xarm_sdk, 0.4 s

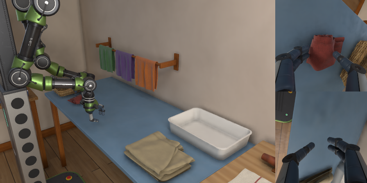R 283 -243 122, 48 20 -85, 78 34 52, 34, tips 0 -26 146, 12 25 146, -12 25 146. L 373 271 49, -10 36 -93, -24 90 38, 62, tips 0 40 146, 12 -39 147, -12 -39 147. Base. Camera -290 -1441 811, 54 75 -38, 80 -59 -3
right.set_servo_cartesian([282.9, -243.4, 121.5, 148.7, 0.4, 113.1])
right.set_gripper_position(227)
right.move_thumb(0.0, -25.8, 145.8)
right.move_index(11.5, 24.7, 146.5)
right.move_middle(-11.5, 25.1, 146.4)
left.set_servo_cartesian([373.3, 271.1, 49.2, 157.8, 0.0, -165.2])
left.set_gripper_position(417)
left.move_thumb(0.0, 40.1, 145.7)
left.move_index(11.5, -38.8, 146.6)
left.move_middle(-11.5, -38.8, 146.7)
base.move(0.0, 0.0, 0.0)

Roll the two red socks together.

right.set_gripper_position(230)
right.move_thumb(0.0, -25.9, 146.1)
right.move_index(11.5, 24.9, 146.5)
right.move_middle(-11.5, 24.9, 146.4)
left.set_servo_cartesian([375.2, 266.2, 27.2, 157.1, -0.2, -166.8])
left.set_gripper_position(411)
left.move_thumb(0.0, 39.1, 145.7)
left.move_index(11.5, -37.8, 146.6)
left.move_middle(-11.5, -37.8, 146.7)
base.move(-0.1, -0.1, 0.0)
